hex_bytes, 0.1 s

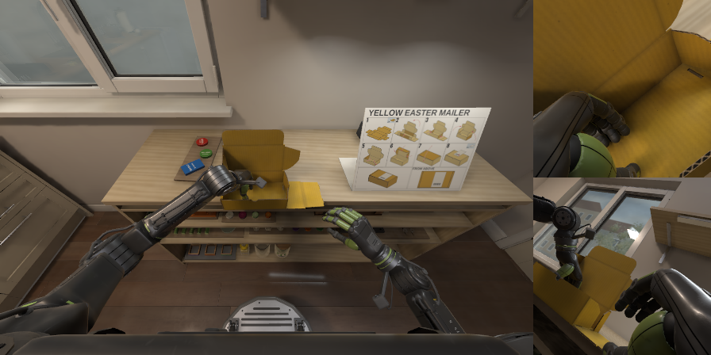R 191 503 251, -62 47 63, -34 -88 33, 39, tips 15 20 124, 21 74 125, 4 74 125, -12 74 122, -27 76 109. L -70 539 401, 11 99 1, -14 3 -99, 33, tips 14 -22 124, 21 -71 125, 4 -70 125, -12 -71 122, -27 -73 109. Base. Head 0 49. Camera 1406, 0 75 66, 100 0 0

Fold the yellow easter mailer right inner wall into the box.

7F87CA8327D77CE81C9868008008008008008008007F48018008008008008008008007FF80B800800800BFE8047BF7F48008217FA80881B7F5800800800800800800800800800800800
